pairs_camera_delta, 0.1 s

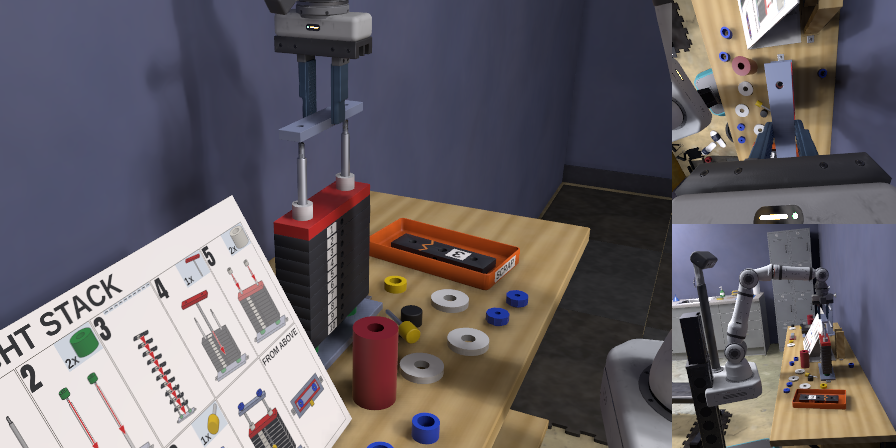R -15 -141 927, 0 92 39, -89 -17 42, 29. Camera 1378, 0 -92 -39

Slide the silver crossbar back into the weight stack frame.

position x=+1 y=+3 z=+1 grip=-29
